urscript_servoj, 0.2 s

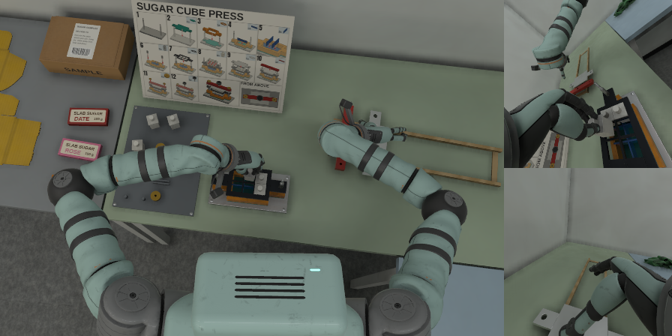R joints 59 44 -64 92 125 161 -88, 556 -306 119, 56 -30 -77, -27 -95 17, 81, tips 12 -17 100, 17 93 103, 3 96 102. L joints 64 51 -64 118 85 -63 26, 412 42 138, 0 0 -100, -35 94 0, 6, tips 13 -30 105, 20 -48 105, 5 -50 105. Torso joints 262. Base. Camera 83 21 1234, 29 1 -96, 4 -100 0
servoj([1.0273, 0.7633, -1.1128, 1.6050, 2.1865, 2.8130, -1.5288]) # right
rq_move(0) # right
set_thumb([0.012, -0.017, 0.100]) # right
set_index([0.017, 0.093, 0.103]) # right
set_middle([0.003, 0.096, 0.102]) # right
servoj([1.1187, 0.8972, -1.1170, 2.0598, 1.4832, -1.1070, 0.4584]) # left
rq_move(236) # left
set_thumb([0.013, -0.030, 0.105]) # left
set_index([0.020, -0.048, 0.105]) # left
set_middle([0.005, -0.050, 0.105]) # left
set_torso([0.262])
set_base([0.000, 0.000, 0.0000])

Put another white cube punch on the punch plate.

set_index([0.017, 0.096, 0.101]) # right
servoj([1.1117, 0.8995, -1.1147, 2.0654, 1.4673, -1.1029, 0.4692]) # left
rq_move(255) # left
set_thumb([0.014, -0.041, 0.101]) # left
set_index([0.019, -0.043, 0.103]) # left
set_middle([0.005, -0.044, 0.103]) # left
set_base([0.000, 0.000, 0.0001])
